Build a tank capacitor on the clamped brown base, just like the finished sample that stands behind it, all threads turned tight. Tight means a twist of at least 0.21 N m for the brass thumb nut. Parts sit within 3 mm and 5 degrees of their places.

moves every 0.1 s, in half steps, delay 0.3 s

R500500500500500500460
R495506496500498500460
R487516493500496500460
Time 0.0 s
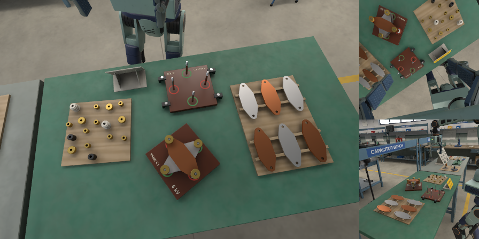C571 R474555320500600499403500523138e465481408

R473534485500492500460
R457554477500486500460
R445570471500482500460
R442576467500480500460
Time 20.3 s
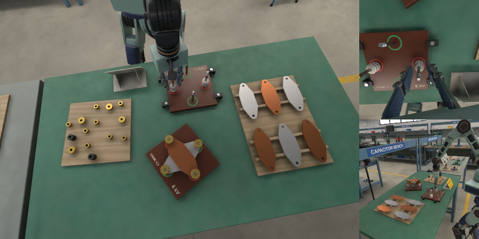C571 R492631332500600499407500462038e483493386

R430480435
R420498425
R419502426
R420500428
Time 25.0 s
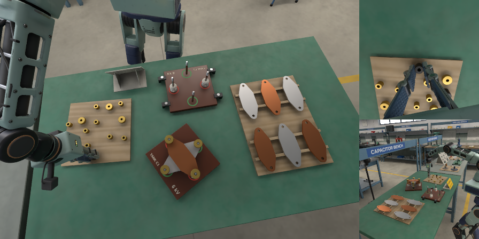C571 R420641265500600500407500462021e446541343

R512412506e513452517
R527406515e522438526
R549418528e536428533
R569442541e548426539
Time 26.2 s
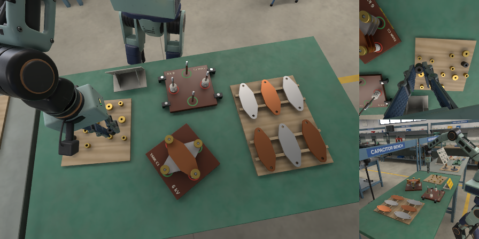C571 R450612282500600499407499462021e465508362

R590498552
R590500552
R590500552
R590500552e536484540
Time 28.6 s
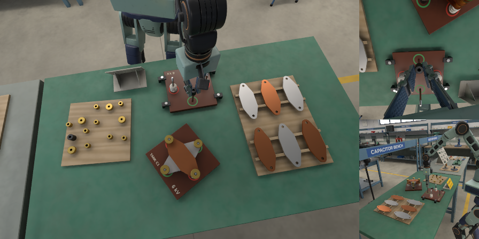C571 R511624319500600500407500462021e490497384

R500546500
R500532500
R498520501
R500508500
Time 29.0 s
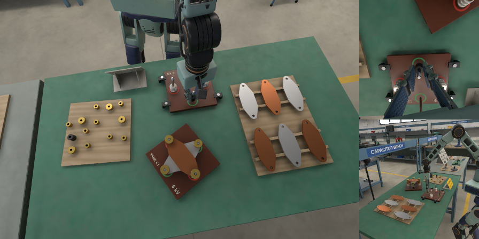C571 R511636318500600500407500462021e494504377

hold
hold
R500500500500500500510
hold
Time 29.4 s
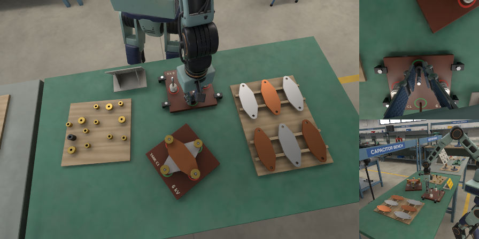C571 R511639318500600500407500462021e494505376

hold
hold
hold
hold
R500486500
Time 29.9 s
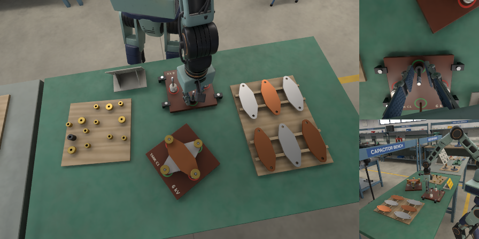C571 R511639318500600500407500462031e494505376

R500468500
R501440502e494472532
R498418501
R490406497
R473412491500500500503
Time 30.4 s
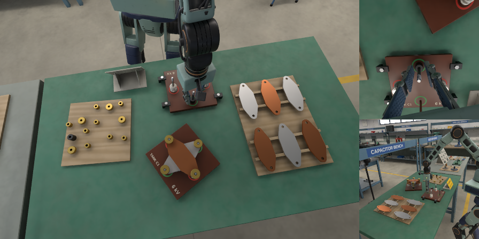C571 R511634318500600500407500462031e493501380

R441444479
R414478473
R397496468
R397498468
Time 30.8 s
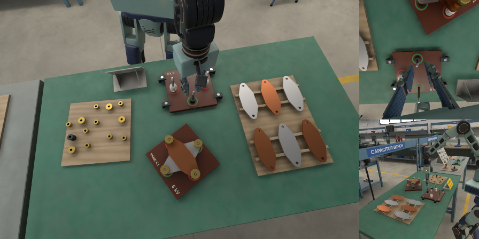C571 R508617318501600499408500462031e488495386

R400500468
R397500468
R397502468
R399502469e471514472
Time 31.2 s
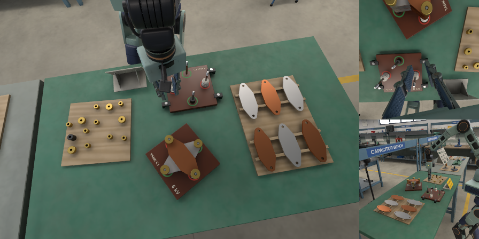C571 R488614311501600500407501462034e480494383

R400500468e473516471
R397500468
R399500469
R397500468
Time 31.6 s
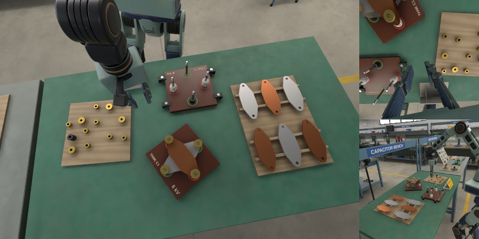C571 R465614304501600500408501462034e472496377

R397500468
R400502468
R400500468
R400502468
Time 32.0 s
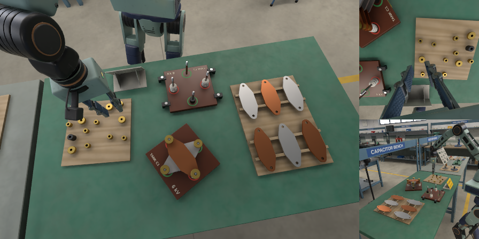C571 R440614296501600500407501462034e460501368

R400508468
R401516470
R408536472
R425556477
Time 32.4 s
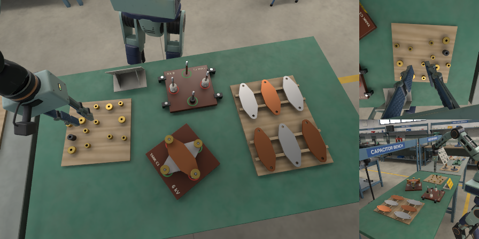C571 R420614290501600500408501462034e452507363

R452568484e473554471
R478568491e487540477
R495552496e496524485
R499532498
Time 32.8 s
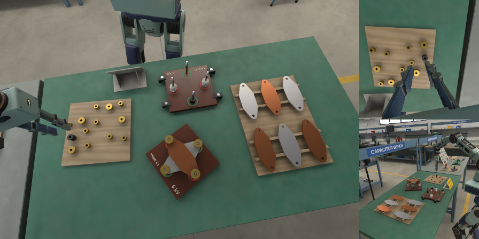C571 R400621284501600500407501462034e440519355

R500514500
hold
R501500502
hold
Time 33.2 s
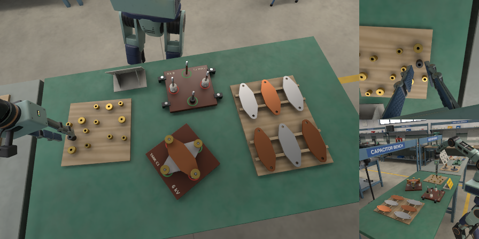C571 R397633282500600500407500462034e438526351

R500502500
R499508498
R499518498
R500526500
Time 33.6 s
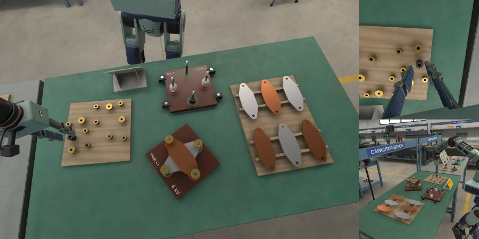C571 R397633283500600499407500462034e438526351

R498530501
R498526501
R500520500
hold
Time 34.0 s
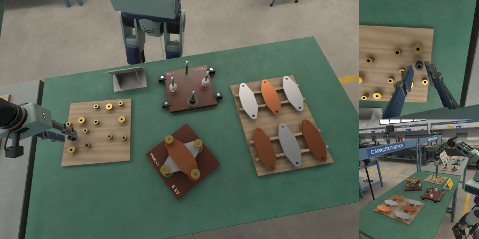C571 R397637282500600500407500462034e437528350

R500502500
hold
hold
R500500500500500500466
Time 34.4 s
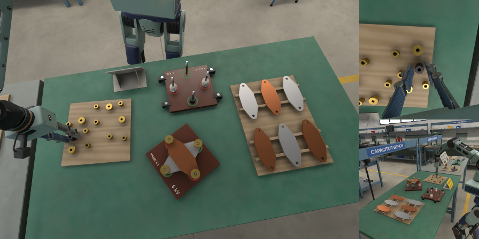C571 R397641282500600500407500462034e437530349

hold
hold
hold
hold
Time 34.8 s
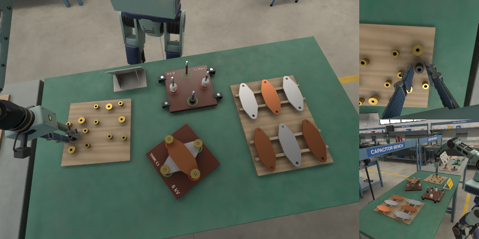C571 R397641283500600500407500462029e437530349

hold
R500496500
R500484500
R500466500
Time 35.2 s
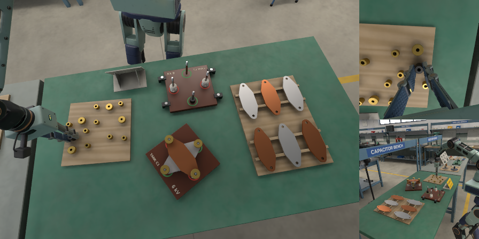C571 R397641283500600500407500462021e437530349

R503436500
R509412506
R528404517
R547412529
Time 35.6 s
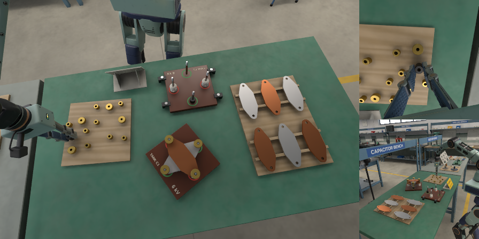C571 R397636283500600499407500462021e438525351

R568436543
R586460553e559434548
R595482558
R596494560
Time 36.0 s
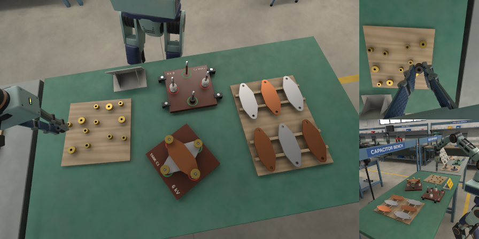C571 R405616287500600499407499462021e445510361

R595500561
R593500560
R596500560
R596498560
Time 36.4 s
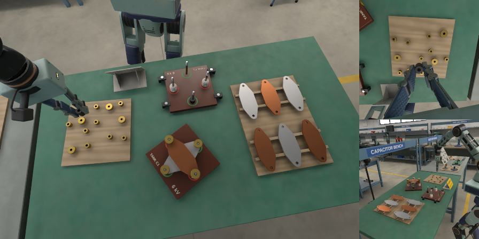C571 R425613300500600499407499462021e457498372

R593500560
R595500558
R595500558
R596498560
